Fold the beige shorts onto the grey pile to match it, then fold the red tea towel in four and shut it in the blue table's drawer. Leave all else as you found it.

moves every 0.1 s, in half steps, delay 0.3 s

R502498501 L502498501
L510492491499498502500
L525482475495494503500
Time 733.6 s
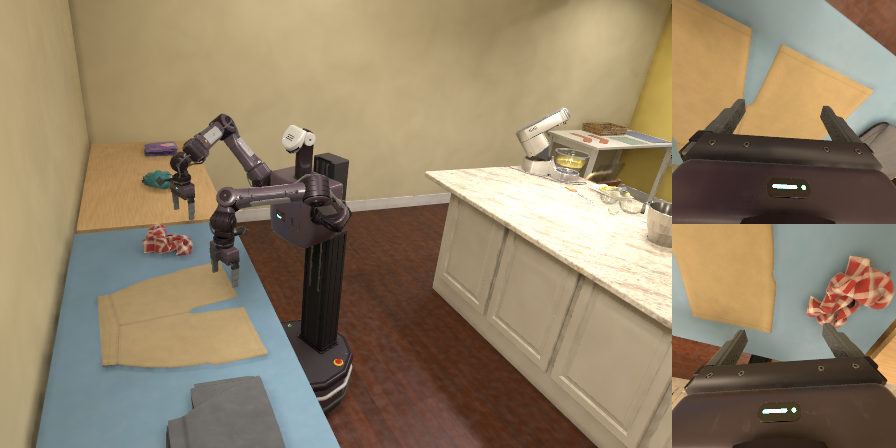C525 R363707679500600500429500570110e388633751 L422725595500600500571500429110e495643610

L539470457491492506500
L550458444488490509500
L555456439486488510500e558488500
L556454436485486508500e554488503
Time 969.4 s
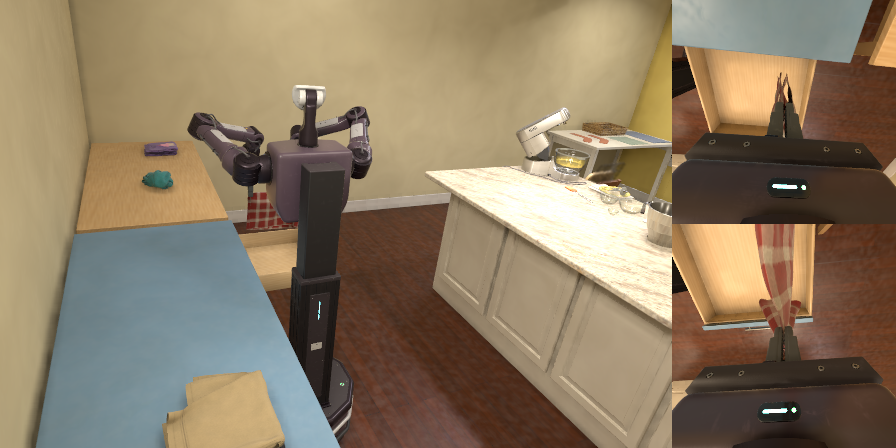C525 R467715784500600500461500592002e534616768 L416715763500600499461501592003e378622703

hold
hold
hold
hold
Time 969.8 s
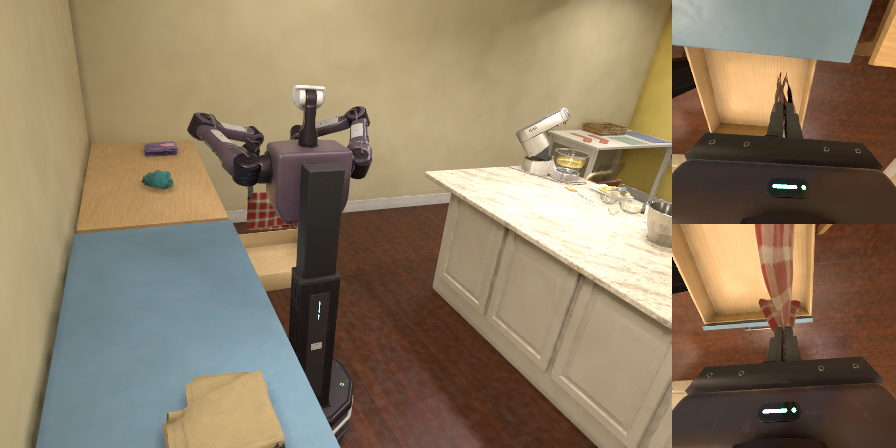C525 R466715784500600500461500592002e534616768 L416715763500600499461501592003e378622703

hold
hold
hold
R495504512504500501500 L495504512504500501500
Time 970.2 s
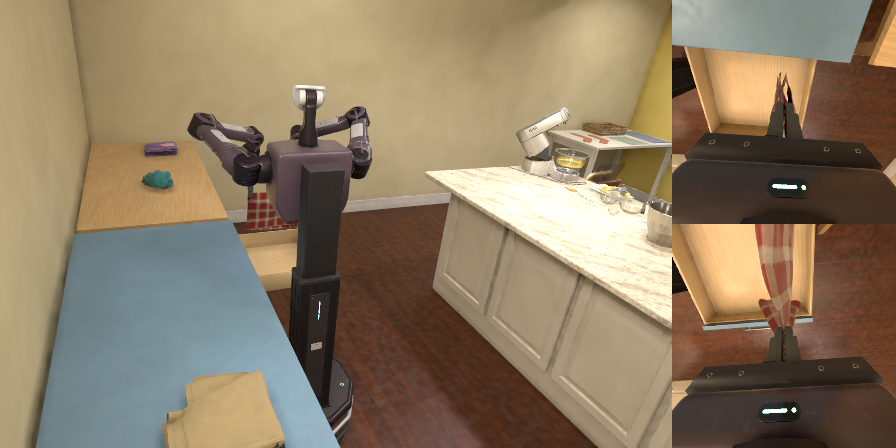C525 R466715784500600500461500592002e534616768 L416715763500600499461501592003e378622703

R490508527507500502500 L488508528507500504500
R485514541510500506500 L483512539510500506500
R482516550514500507500 L482514550514500505500
R480516552516500506500 L480514552516500504500
R480516550514500507500 L480514550516502506500
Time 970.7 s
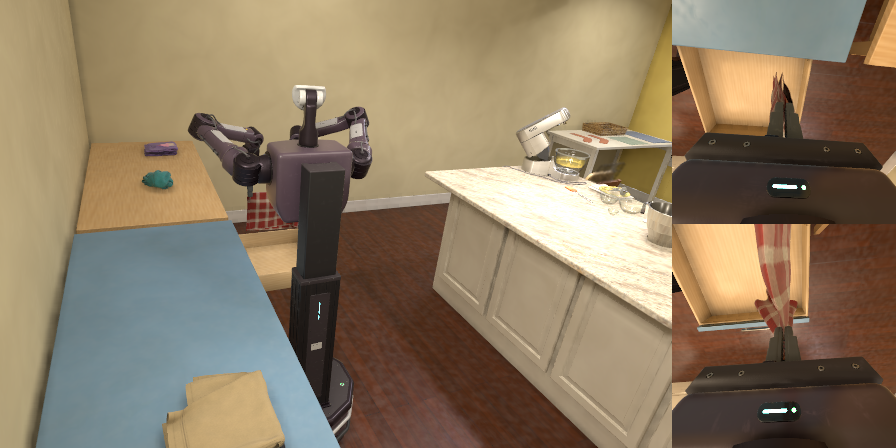C525 R465716787499600502461498592002e533617768 L414717766499600502461498592003e379623704

R480516550514502507500 L480514550514502507500
R480516550516502506500e474514502 L480514550514500507500e517510520
R482516550516500506500 L480514552516500506500
R482516550514500507500 L478514551516500506500
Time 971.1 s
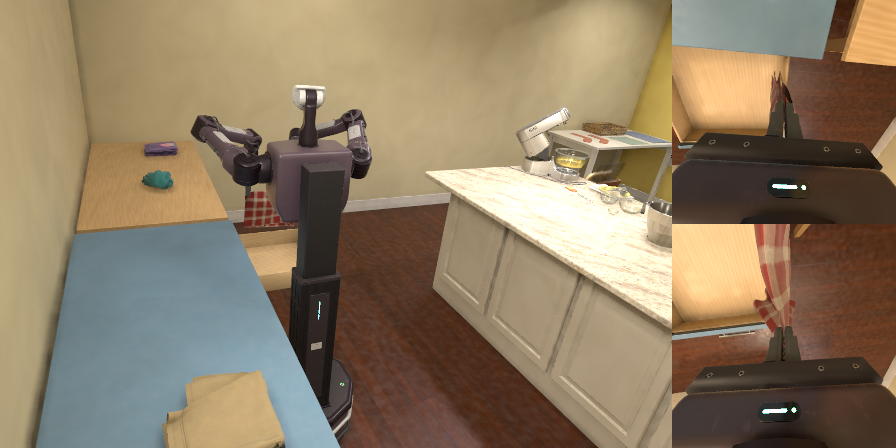C525 R461720799495599512461487591002e530620769 L410720778495599512462487592003e380625707

R483522548514500507500 L481520548516500506500
R482528542514500507500 L484528543516500506500
R488538528514500505500e488542509 L488538528514500505500
R495548514511500503500e499558513 L493548512509500504500
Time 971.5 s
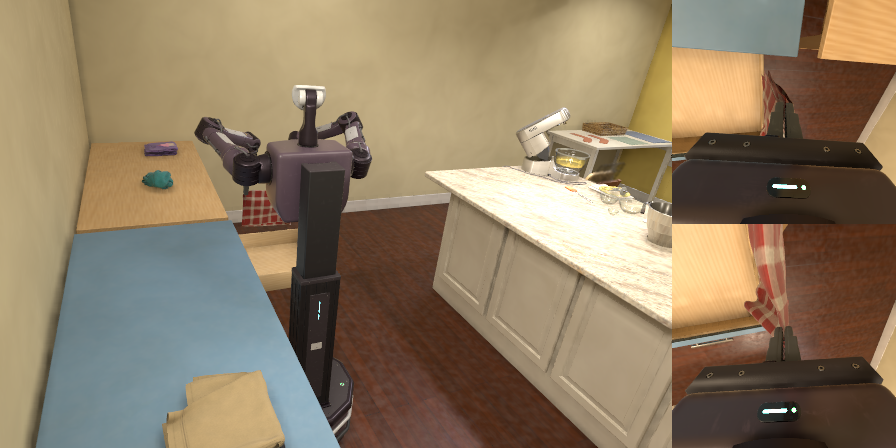C525 R456724811490597523463475589002e526623770 L405724790491597523463475590002e383628711

R499552504509500504500e505560511 L497552505509500504500
R502554501509500504500 L500554502509500504500
R504550493509500504500 L504552491509500504500
R505546480507500504500e507538504 L508546482507500504500e493542498
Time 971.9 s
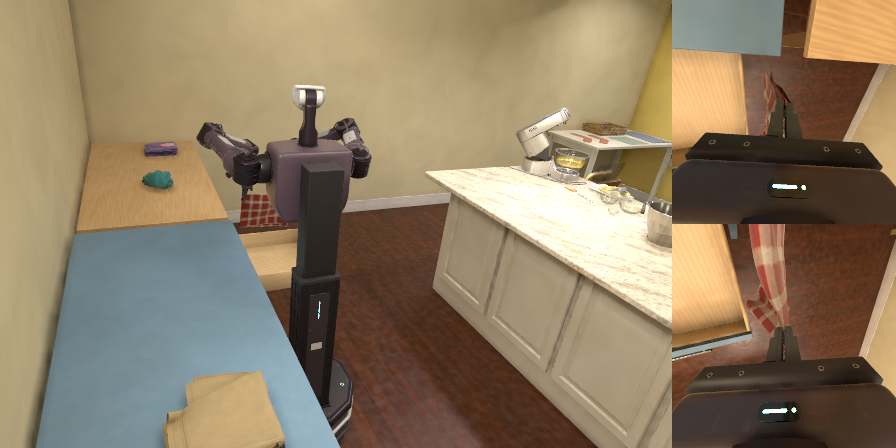C525 R453733818487594532464466587002e525632772 L402733797487594531464466587002e384634713

R513538468505500503500e516540506 L512538466505500503500
R518532458 L518530456503500503500
R521528451502500501500 L519526454
R521526451 L519526452500500502500
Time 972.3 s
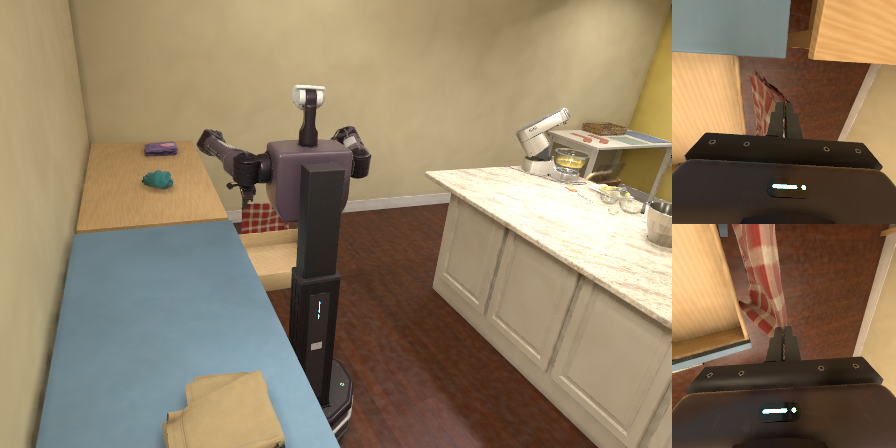C525 R454745817484591537465459584002e526641773 L403745796484592537465460585002e383642713

R519526454502500500500 L519526452501500504500
R519526454502500500500 L519526454
R519526454502500501500 L519526454500500502500
R519526454 L519526452503500503500e500512500
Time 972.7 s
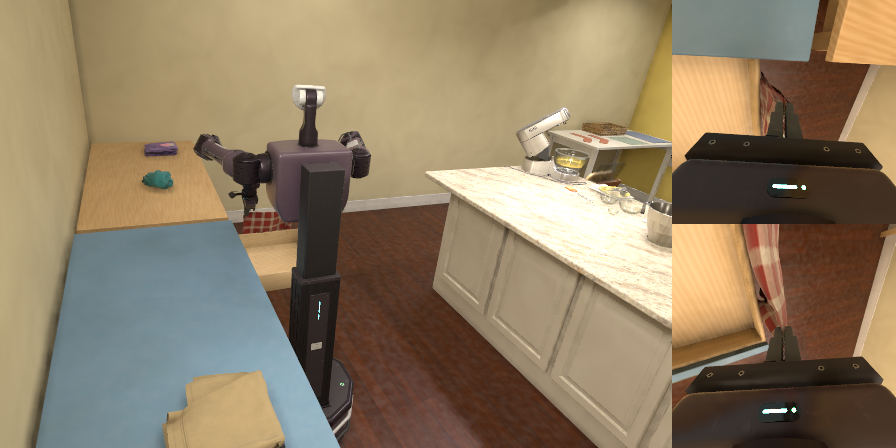C525 R458752807483591539465458584002e531645774 L407751786482591538466458584002e380645711

R521526451e502512500 L519526452
R521524451e502512500 L521526451500500502500
R519524452e514530499 L521526451499500502500e494534491
R521526451e519538495 L519524452e490540486
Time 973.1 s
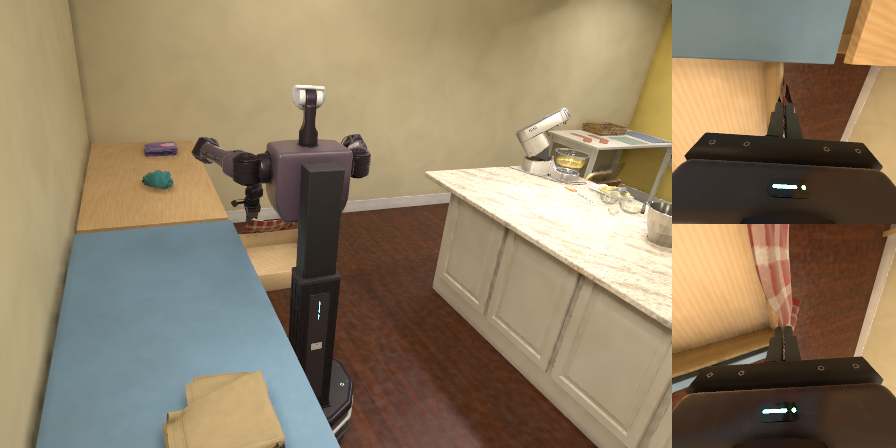C525 R462758797483590540466456583002e534649774 L411758776480590539467456583002e379648710

R521526451 L519526452499500502500e499530494
R519526452 L521526451e504524499
R521526451 L521526451499500502500e507522502
R519524452 L519524454e507520502
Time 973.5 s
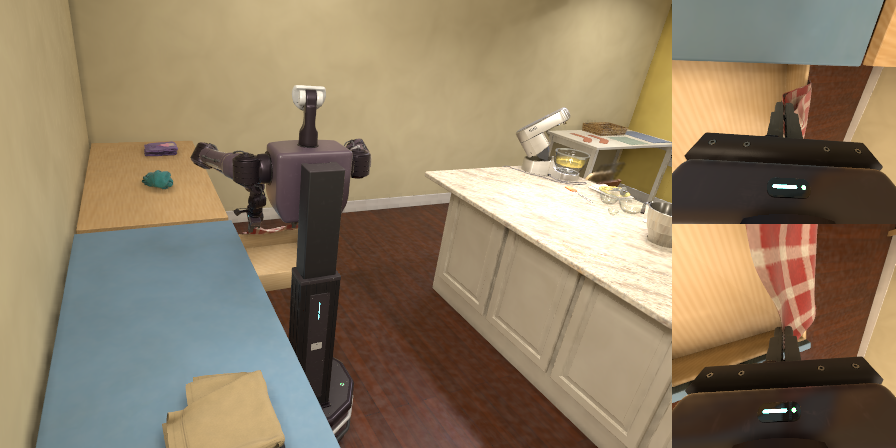C525 R466764787483590540466456583002e537654773 L415764765479590539467456584002e378654708

R519528454e515536492 L519526454
R519530454e518542489 L519530454500500502500e502536491
R520530456 L519530454e500546484
R518530458 L517532454499500502500
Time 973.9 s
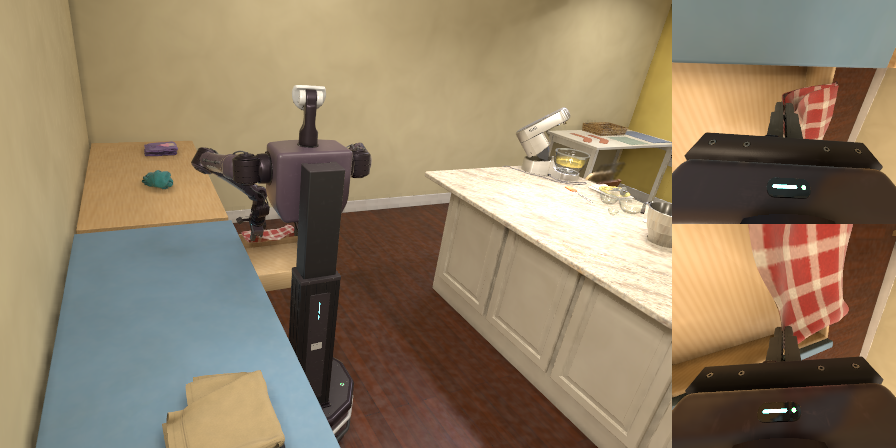C525 R471770776483590540466456583002e538658773 L420770755478590538468456584002e379659708

R516534457e507536488 L516534457
R516534457e515540486 L518534458
R520532456e503530489 L520532456
R519530454e496522493 L519530454
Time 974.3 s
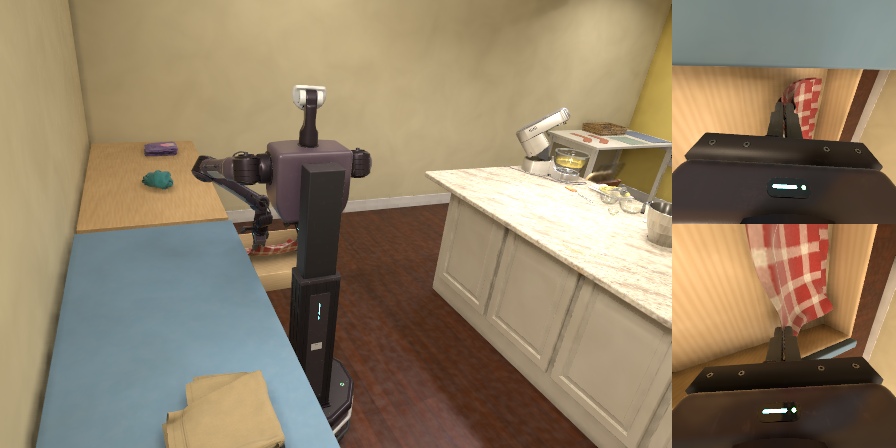C525 R475777767483590540466456583002e540666771 L424777745476590538468456584002e380667706

R517526454e507530488 L519526454e505536480
R519524454e511530485 L517524454e500538477
R515518463 L514520464
R509512477 L509512477
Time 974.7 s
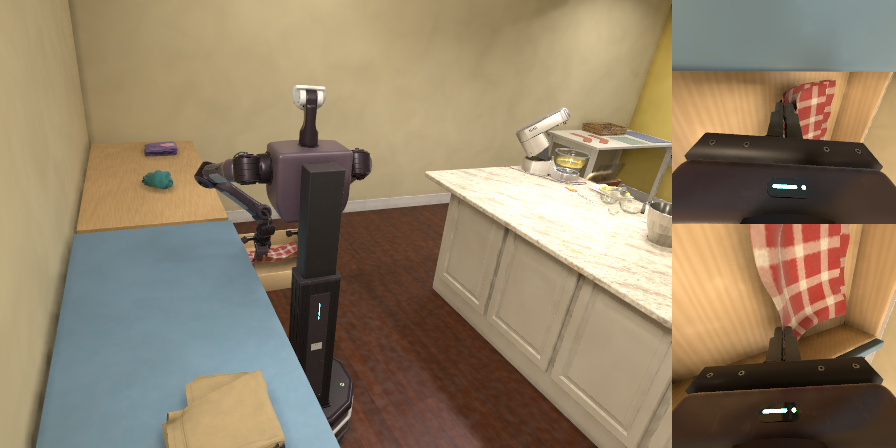C525 R479785757483590540466456583002e542673768 L428784736476590538469456584002e382673705

R504506491
L501500496
hold
R501498498 L500498498500500502500
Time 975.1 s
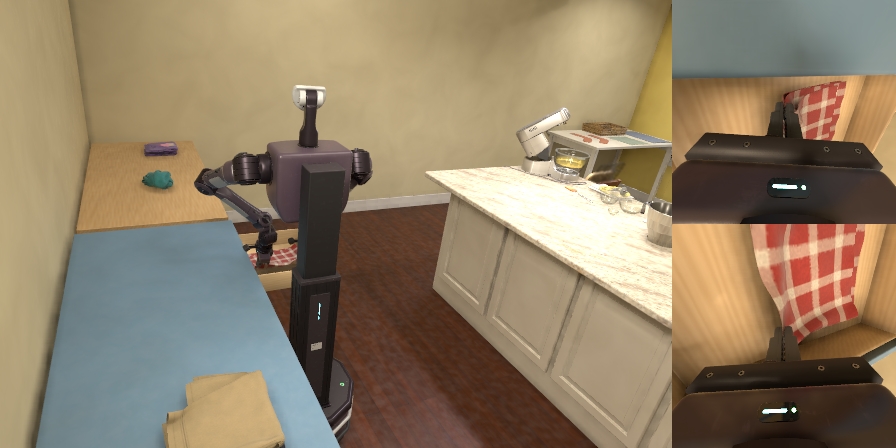C525 R482789749483590540466456583002e543678766 L431789728476589538469456584002e383679702

hold
R500500498502500500500
R500500500
hold
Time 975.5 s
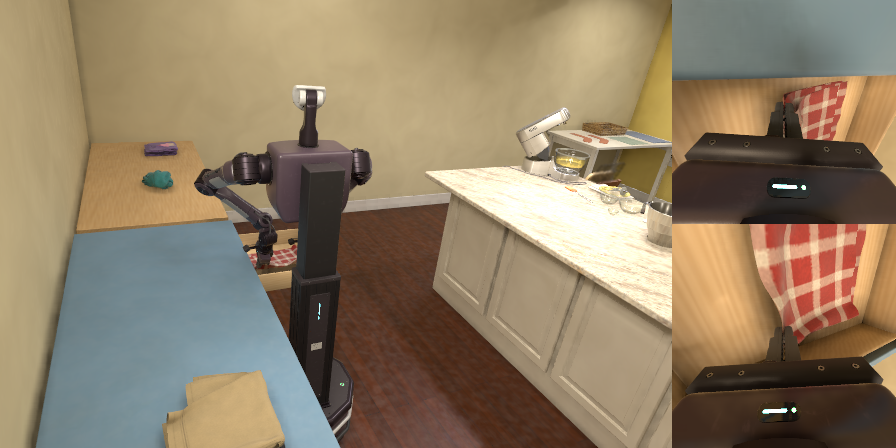C525 R482789749483590540466457583002e543678766 L431789728476589538469456584002e383679702

hold
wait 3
R502500493500500500530 L502502493500500500530
R503502489 L505504488
R504502491
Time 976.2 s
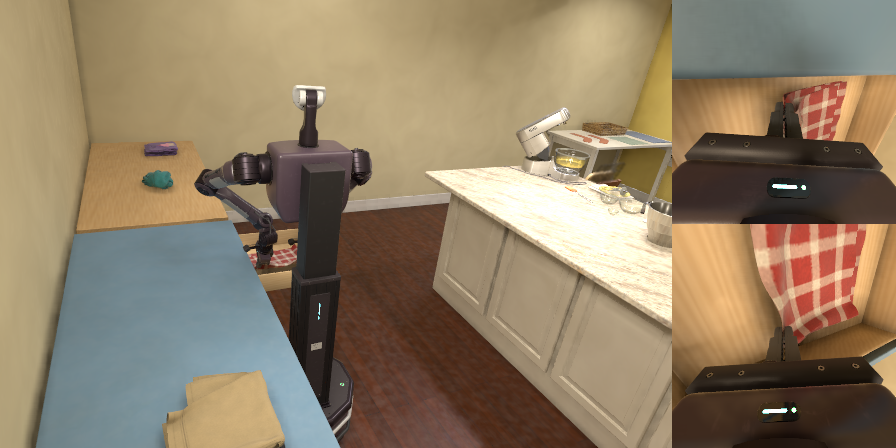C525 R482789749483590541465456583002e542678766 L431789728476589538469456584002e383679702

hold
hold
R500496498 L501496498
R502484493 L502484493500500498500
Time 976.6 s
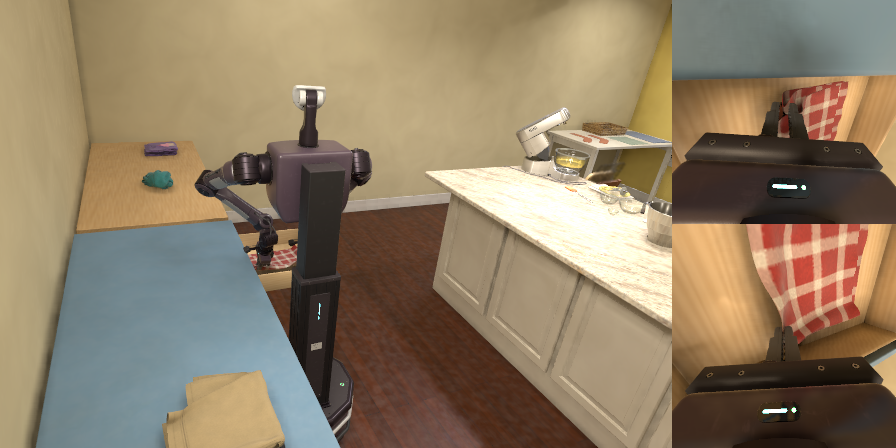C525 R483790748483590540465456583005e542679766 L432790726476589538469456584020e383680702

R505470486498500500500 L505470486498500499500
R508456482496500499500 L507456480497500497500
R510446481495500497500 L509448479497500497500
R505444488493500498500 L504442491495500495500e479490481
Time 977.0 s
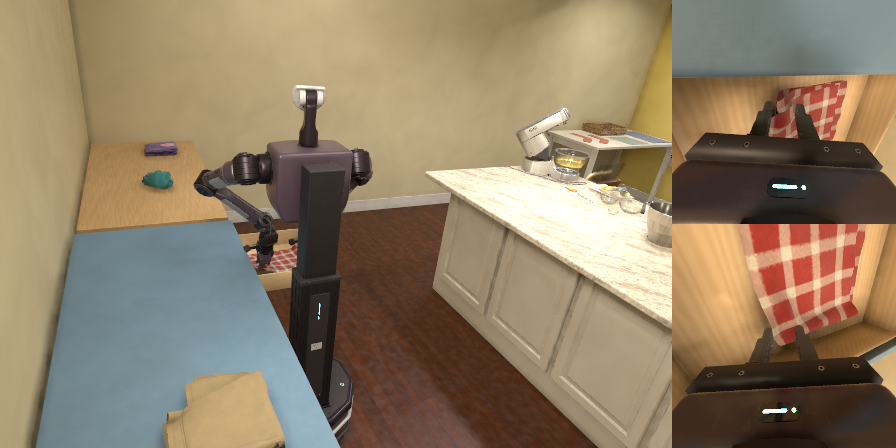C525 R483788747483590540465456583032e543678766 L432787726476590537469457585032e382680701

R498444500491500496500e531500492 L500442500492498494500e480482486
R495442512488500495500e517496496 L495442512490498492500
R494444518488500493500e506496500 L492446517488500493500
R493446520488500493500e496488507 L490444519488500493500
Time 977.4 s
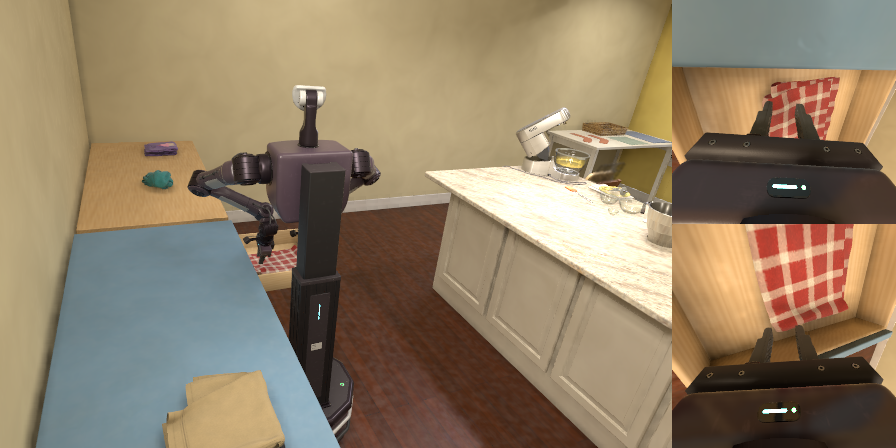C525 R484776744484592535465461585032e552677765 L433775723480592534467461586032e377679696

R492446518488500495500e489476513 L492444518487498491500
R492444518488500495500e484466518 L494444518489500490500e486458501
R492444518488500493500e479450524 L492446518490500492500e489442513
R492442517488500493500e476434527 L492444518488500493500e493430520
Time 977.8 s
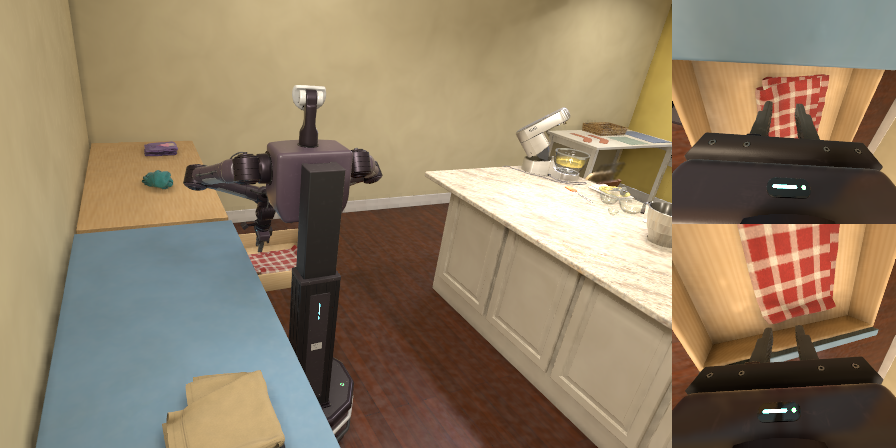C525 R483763748488596526463471588032e554675765 L431763727486596525464471589032e373672695

R492446517488500495500e479430524 L494446518488500493500e494426516
R495458512491500496500e487446516 L495460512492498494500e496444507
R498472507493500498500e494466508 L498472507495498495500e496462501
R499486502e497484503 L500486500
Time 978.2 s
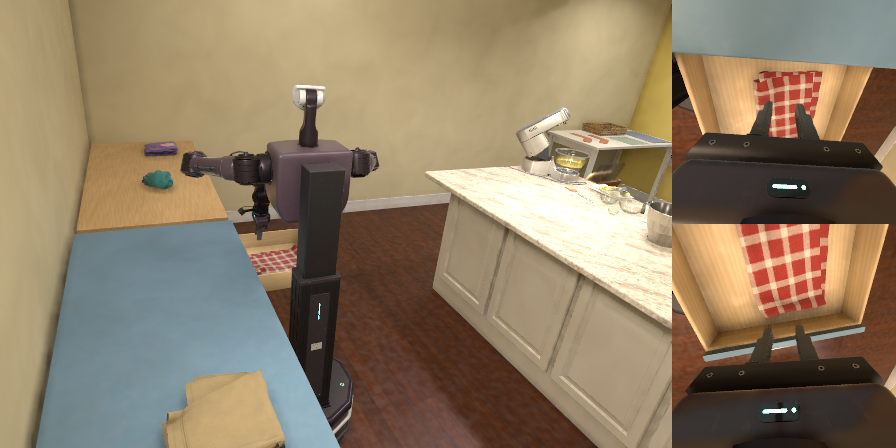C525 R481751753493598517462481591032e550664770 L430751731492598516463482591032e370660697

R500496500 L500494500
hold
hold
hold
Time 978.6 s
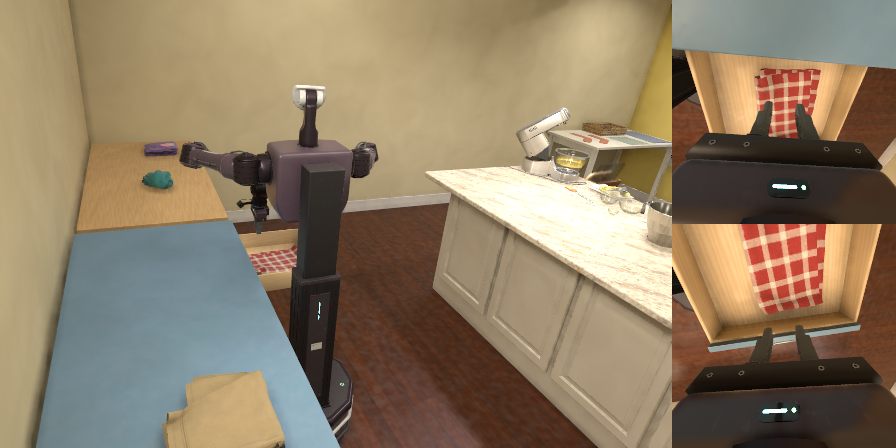C525 R480746754494599513462486591032e549656772 L429746733495599513462486591032e369651698

L501500498
hold
L501502498
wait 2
L500498500
hold
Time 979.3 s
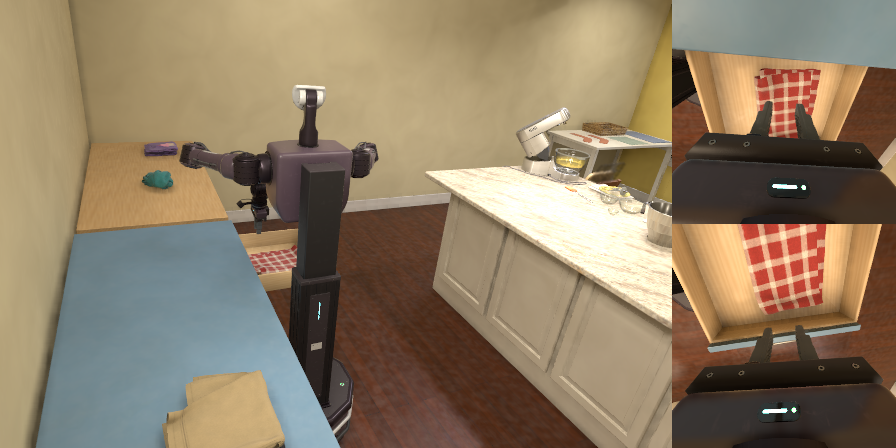C525 R480746754494599513462486591032e549656772 L429746733495599513461486591032e369651698

R509502504497500503475 L493496498
R522506513492500508500 L478494493498500500500
R538510521487500516500 L464492488498500499500
R550516527483498521500 L453490487498500499500
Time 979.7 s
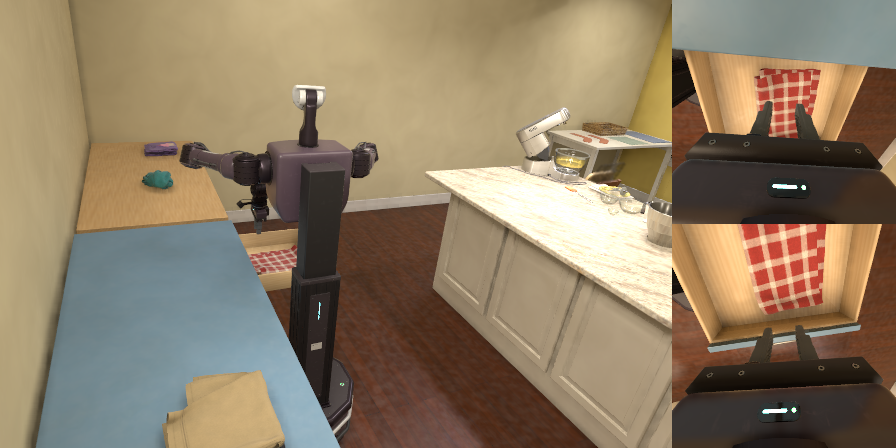C525 R480746754494599513462486591032e549656772 L429746733495599513462486591032e369651698

R555516531481498523500 L445486487496500499500
R558516535481498523500 L441486486496500499500
R556516535481498523500 L441488486495500497500
R554518534481498523500 L441490486495500497500
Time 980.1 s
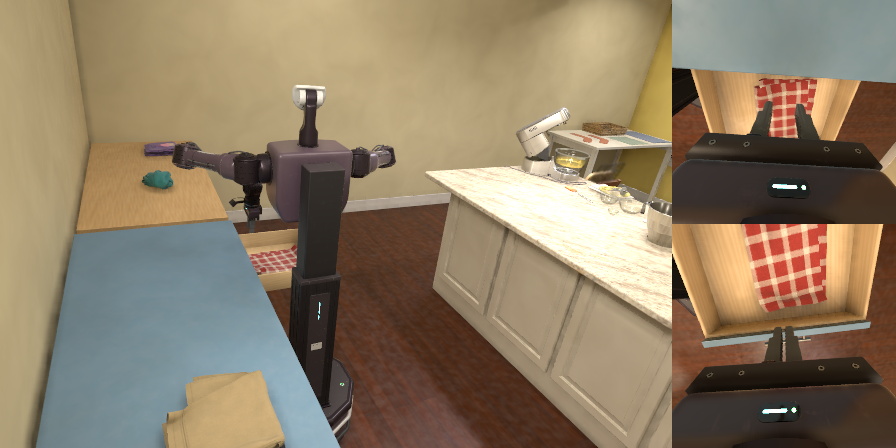C525 R489749760482598501462492592004e568656765 L420744731495599511461488592032e364649691

R549524529482498525500 L441488488496500499500
R539534523485498529500 L443488487496500499500e487486458
R531542517486498528500 L447488486496500499500
R526550512486500528500 L451490487
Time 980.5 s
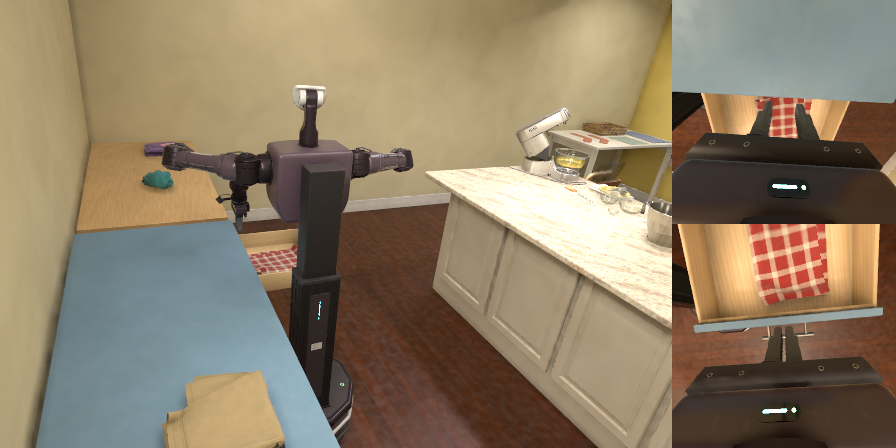C525 R502753768464592487462499593004e586654752 L406741728497600507461492592032e359647677

R519552510489500530500 L452490489498500499500
R515550509489500530500 L452490489496500499500
R503550503489500530500 L450490488496500499500
R486554493489500530500 L441488486496500499500
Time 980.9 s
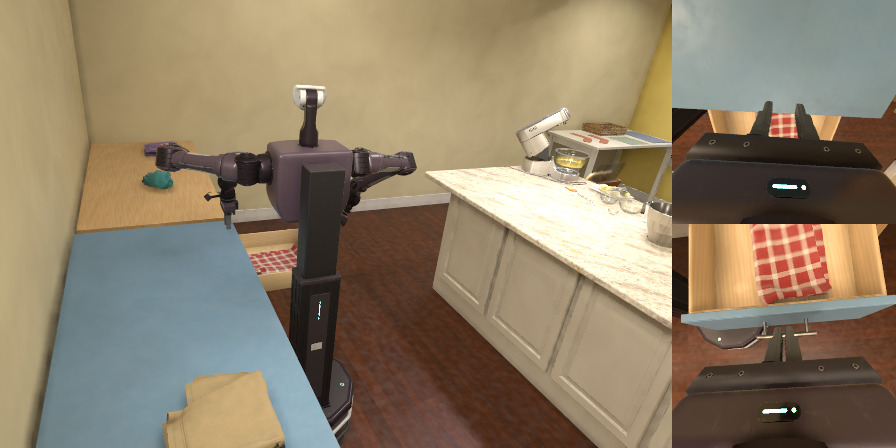C525 R508764772445580477461501592004e589657748 L395739726498600504461495592032e356645668

R478550487490500525500 L445488485496500499500
R481534488492502518500 L460490489498500499500
R488518493497502511500 L478494493
L491496496
